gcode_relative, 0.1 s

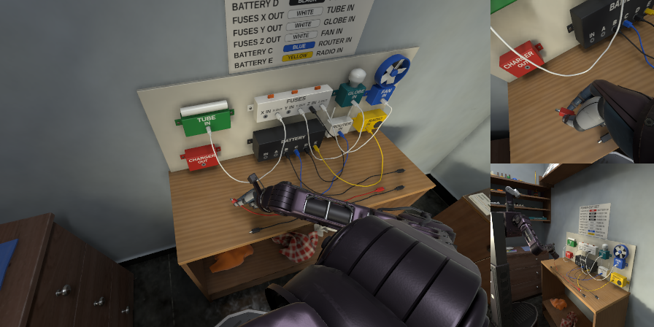R 399 -240 895, 45 65 -61, 43 -76 -50, 1, tips 13 30 104, 14 50 105, 6 38 53, -8 34 48, -18 35 43. Base. Head -37 50. Camera 111 -50 1499, 51 -38 -77, -60 -80 0

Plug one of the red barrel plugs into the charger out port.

G91 G1 X12.7 Y8.4 Z-0.1 A2.7 B1.6 C-4.0 S0.0
M100 (thumb) -0.1 -1.8 0.8
M100 (index) -0.5 1.8 1.0
M100 (ring) 0.0 0.9 -0.8
